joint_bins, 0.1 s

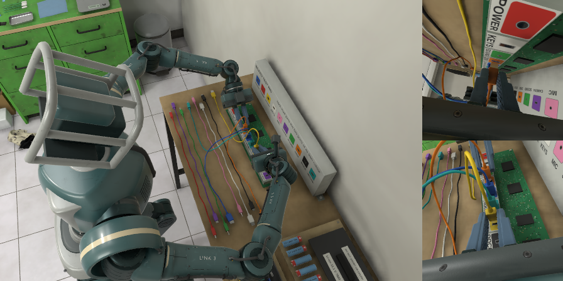R joints 70 19 -83 71 -61 45 -62, 534 79 61, 0 83 -56, 100 0 1, 15. L joints 73 50 -90 68 -36 66 -93, 533 205 56, 0 -83 -56, 100 0 0, 15. Torso joints 343. Base. Camera 155 -513 1112, 19 53 -82, 94 -33 0

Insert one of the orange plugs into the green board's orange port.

126 127 128 126 128 128 126 0 126 127 128 126 128 128 127 0 128 128 128 128
